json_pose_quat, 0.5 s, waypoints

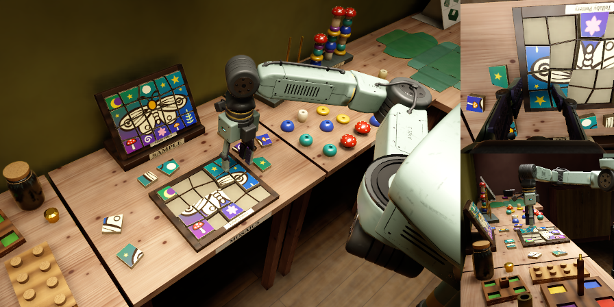R 632 -64 741, 0 1 -100, 11 99 1, 52. Base. Camera 151 433 1418, 52 -51 -69, -68 -73 3
{"arm": {"position": [0.632, -0.064, 0.741], "rotation": [0.002, 0.057, 0.998, 0.003], "gripper": 0.052}, "base": [0.000, 0.000, 0.000]}

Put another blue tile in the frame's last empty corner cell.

{"arm": {"position": [0.686, -0.107, 0.743], "rotation": [0.001, 0.452, 0.892, 0.002]}}
